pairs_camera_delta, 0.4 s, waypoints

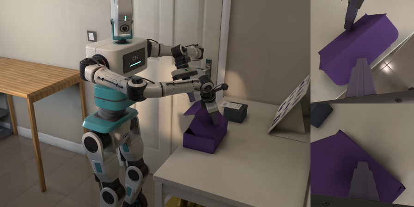R 295 88 1659, 29 67 68, 13 67 -73, 0. L 190 -21 1732, 28 96 -6, -86 22 -45, 0. Base. Camera 1694, 0 -92 -39

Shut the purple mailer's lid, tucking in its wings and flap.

R: position x=-3 y=+1 z=+3 rotation rx=+0.0 ry=-0.1 rz=+0.0 | L: position x=+1 y=+48 z=-5 rotation rx=-0.4 ry=+0.0 rz=+0.0 grip=+1 | base forward=+0 left=+0 turn_left=+0.0
